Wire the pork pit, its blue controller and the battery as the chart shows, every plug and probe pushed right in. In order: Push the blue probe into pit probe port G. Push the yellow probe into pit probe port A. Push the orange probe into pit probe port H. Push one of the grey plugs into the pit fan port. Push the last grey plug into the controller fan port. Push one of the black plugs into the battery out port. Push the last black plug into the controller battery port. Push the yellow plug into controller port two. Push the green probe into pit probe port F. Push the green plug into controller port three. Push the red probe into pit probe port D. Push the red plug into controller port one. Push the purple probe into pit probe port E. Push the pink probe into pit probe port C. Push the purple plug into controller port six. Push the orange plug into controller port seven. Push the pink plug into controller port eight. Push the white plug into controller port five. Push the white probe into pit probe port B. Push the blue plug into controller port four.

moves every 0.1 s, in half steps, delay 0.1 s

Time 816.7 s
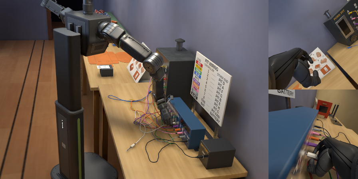C525 R574742644547588505508501400008t515524591i515554591m505536560r492534554l482533549e535639637 L448663822533594507408534479013t514478590i514442592m505463562r492466555l482467550e349592803

R474502492501472497500i500503500m500500504r500500501l500500501
R474502492499476498500t499505500i500496501m500501502
R481500493499484498500i500496500m500501501
Ri501495500
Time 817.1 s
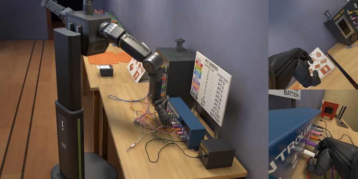C525 R571742644546588511521501402005t514527591i515553592m505537563r492534555l482533550e534637634 L448662822533594508408534479013t514478590i514442592m505463562r492466555l482467550e349592803

Rt500502500i500499500
R497500499502498499500
hold
Rt500502499i500500499
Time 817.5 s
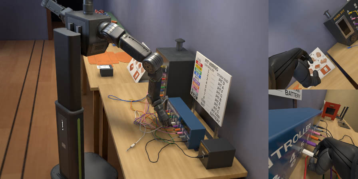C525 R571742644546588512523501403003t514529591i515553592m505537563r492534555l482533550e534637634 L448662822533594508408534479013t514478590i514442592m505463562r492466555l482467550e349592803

Rt500503499
Rt500498499i500499499
Rt501501499i501496499m500500499
Rt501502498i501494498m500500497r500500497l501500498
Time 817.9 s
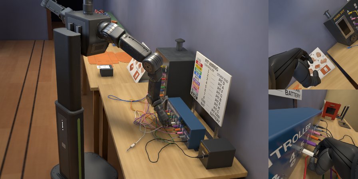C525 R571742644546588512523501403003t514529590i515552592m505537563r492534555l482533550e534637634 L448662822533594508408534479013t514478590i514442592m505463562r492466555l482467550e349592803

hold
R497498499t500503499m500500497
Rm500500497r500500498l500500498
R499498498497500499500t501504499i501496498r500500498
